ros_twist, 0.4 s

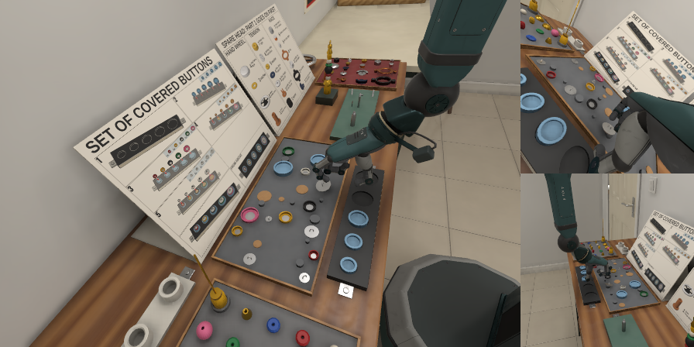R 431 256 45, 2 5 -100, 87 50 4, 33, tips 16 14 109, 15 79 110, 6 44 73. Camera 253 643 474, 55 -49 -68, -74 -67 -12

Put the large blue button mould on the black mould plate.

twist: {linear: {x: 0.164, y: -0.109, z: -0.003}, angular: {x: -0.08, y: 0.02, z: -0.30}}
gripper: {position: 0.033}
thumb: {thumb_x: 0.000, thumb_y: 0.000, thumb_z: 0.000}
index: {index_x: 0.000, index_y: 0.000, index_z: 0.000}
middle: {middle_x: 0.000, middle_y: 0.000, middle_z: 0.000}
